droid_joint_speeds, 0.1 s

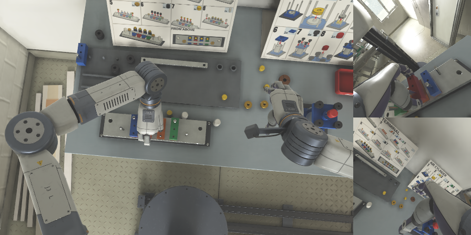R joints 93 52 -88 128 58 -83 77, 498 -162 264, 0 0 -100, 100 1 0, 96, tips 15 -12 123, 21 106 124, 4 106 125, -13 107 122, -28 104 102. L joints 82 34 -104 87 114 -94 -129, 446 179 96, 0 0 -100, 100 1 0, 66, tips 15 -6 125, 24 -88 125, 6 -88 125, -10 -43 56, -22 -42 51. Torso joints 736. Camera 325 86 1078, 16 0 -99, 9 -100 1

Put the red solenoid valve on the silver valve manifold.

[0.00, 0.00, 0.00, -0.01, 0.00, 0.00, 0.00, 0.00, 0.000, 0.000, 0.000, 0.000, 0.000, 0.000, 0.000, 0.000, 0.000, 0.000, 0.000, 0.000, 0.000, 0.000, 0.000, -0.02, -0.08, -0.03, -0.06, -0.03, -0.02, 0.05, 0.46, 0.000, 0.000, 0.000, 0.000, 0.000, 0.000, 0.000, 0.000, 0.000, 0.000, 0.000, 0.000, 0.000, 0.000, 0.000, 0.000]
